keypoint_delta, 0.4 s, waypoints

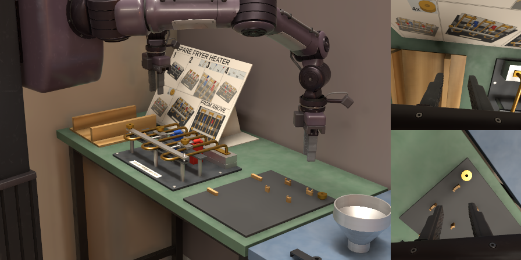R 299 576 1470, 0 100 0, 3 0 -100, 38. L -131 549 2001, 0 100 0, 60 0 -80, 38. Base. Camera 702, 0 33 94, 100 0 0

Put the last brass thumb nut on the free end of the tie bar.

R536543474492500499513500502 L500499500 B500500500
